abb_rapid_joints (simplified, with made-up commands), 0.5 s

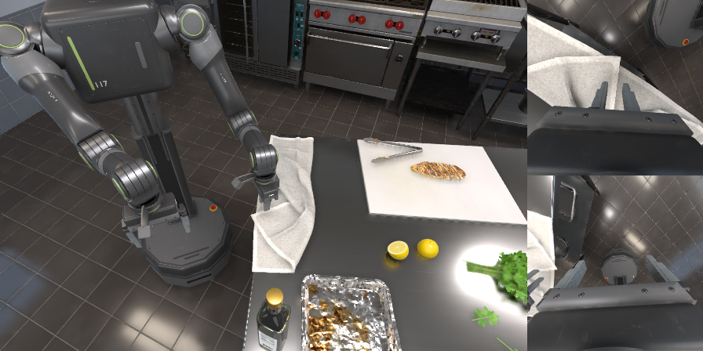R joints 54 -17 65 -6 -116 22, 601 8 194, 0 0 -100, 0 -100 0, 110. L joints 19 18 92 19 -111 -83, 501 315 57, 0 0 -100, -100 -3 0, 26. Torso joints 890. Camera 1060 115 834, -64 23 -73, 35 94 -1
T_ROB_R: MoveAbsJ [53.6,-16.8,64.7,-5.6,-115.9,22.3], v10, fine, tool0;
T_ROB_R: g_MoveTo 110.0;
T_ROB_L: MoveAbsJ [19.1,17.7,92.5,18.7,-110.5,-82.7], v10, fine, tool0;
T_ROB_L: g_MoveTo 26.1;
Set_torso [889.7];

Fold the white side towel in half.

T_ROB_L: MoveAbsJ [18.4,14.7,86.6,15.2,-104.3,-84.6], v100, fine, tool0;
T_ROB_L: g_MoveTo 29.1;
